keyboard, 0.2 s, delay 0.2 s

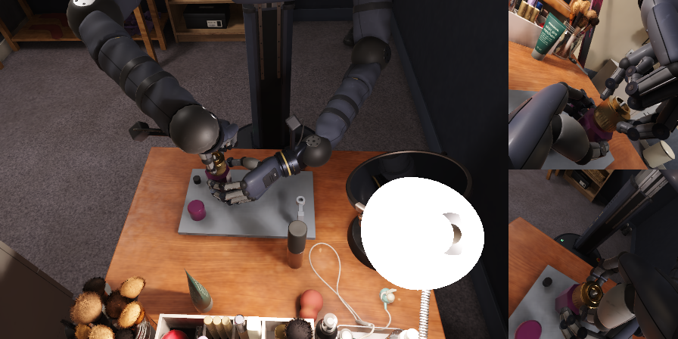R -115 554 474, 0 100 0, 9 0 100, 34, tips 15 23 124, 24 72 125, 6 72 125, -10 43 56, -22 42 51. L -113 603 473, -92 23 32, 33 0 94, 46, tips 15 -15 124, 21 -76 125, 4 -76 125, -13 -76 122, -27 -71 109. Camera 674, -4 78 62, 100 5 0

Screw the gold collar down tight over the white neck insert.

R> e14 x15 thumb 0 -2 1 index 1 1 -1 L> x14
